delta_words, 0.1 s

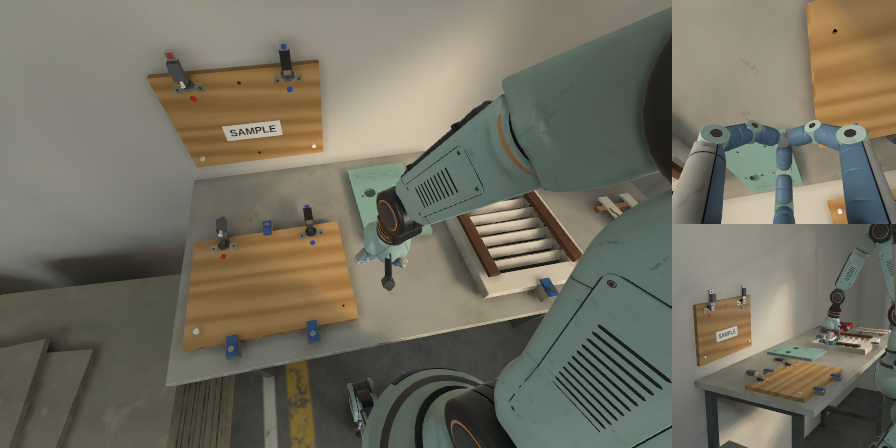R 94 573 302, -5 98 19, -83 -15 54, 10, tips 0 -14 132, 11 6 131, -10 6 131. Base. Camera 679, 0 83 56, 100 0 0

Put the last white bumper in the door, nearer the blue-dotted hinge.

R left 35 down 11 near 42 tipnear 8 cw 1 tipright 2 close 10t500501499i498498498m503499498 B500500500
